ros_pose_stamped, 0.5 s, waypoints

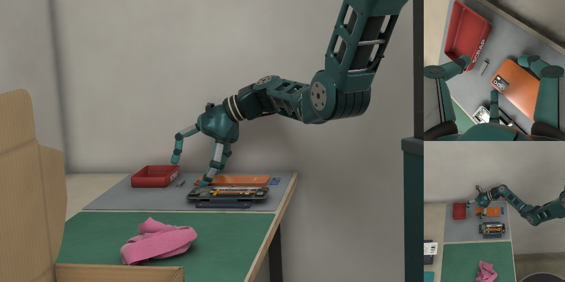R 622 142 29, 29 39 -88, -52 -71 -48, 95, tips 0 -56 152, 49 28 152, -48 28 152. Base. Camera -823 703 395, 91 -38 -19, -39 -92 -6
pose: {position: {x: 0.6215, y: 0.1425, z: 0.0291}, orientation: {x: -0.920, y: 0.302, z: -0.081, w: 0.236}}
gripper: {position: 0.0955}
thumb: {thumb_x: 0.0000, thumb_y: -0.0561, thumb_z: 0.1522}
index: {index_x: 0.0491, index_y: 0.0283, index_z: 0.1522}
middle: {middle_x: -0.0479, middle_y: 0.0277, middle_z: 0.1520}
base: {forward: 0.0000, left: 0.0000, turn_left: 0.000}

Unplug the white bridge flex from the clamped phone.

pose: {position: {x: 0.6207, y: 0.1425, z: 0.0394}, orientation: {x: -0.920, y: 0.302, z: -0.080, w: 0.236}}
gripper: {position: 0.0995}
thumb: {thumb_x: 0.0000, thumb_y: -0.0564, thumb_z: 0.1521}
index: {index_x: 0.0491, index_y: 0.0285, index_z: 0.1523}
middle: {middle_x: -0.0527, middle_y: 0.0301, middle_z: 0.1530}
base: {forward: 0.0001, left: 0.0000, turn_left: 0.000}
